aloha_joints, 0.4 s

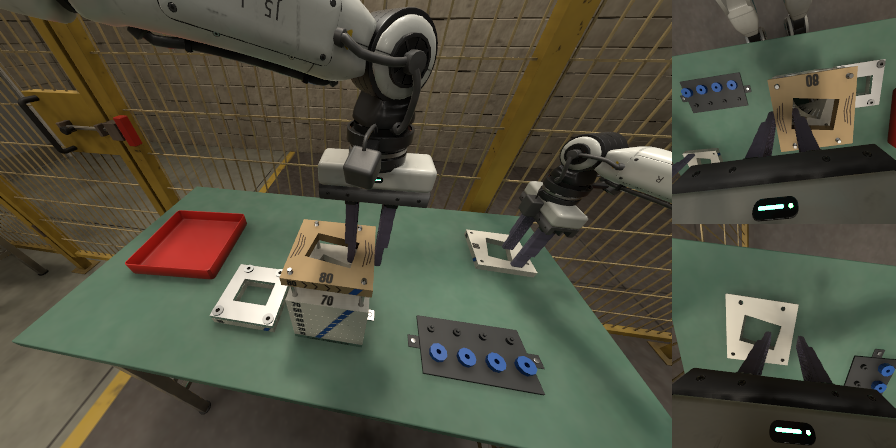R joints 94 56 -97 71 -87 87 -65, 534 -431 56, 0 0 -100, -98 19 0, 48. L joints 133 1 -115 88 -45 74 62, 399 -41 196, 0 0 -100, 14 99 0, 31. Torso joints 345. Base. Head 1 41. Camera 154 2 472, 76 1 -65, 2 -100 0
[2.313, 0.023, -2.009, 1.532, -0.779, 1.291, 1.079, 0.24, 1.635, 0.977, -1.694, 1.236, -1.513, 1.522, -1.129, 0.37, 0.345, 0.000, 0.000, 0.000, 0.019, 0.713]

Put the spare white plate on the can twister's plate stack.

[2.358, 0.061, -1.970, 1.467, -0.746, 1.410, 1.027, 0.12, 1.636, 0.976, -1.694, 1.237, -1.513, 1.522, -1.128, 0.37, 0.345, 0.000, 0.000, 0.000, 0.019, 0.713]
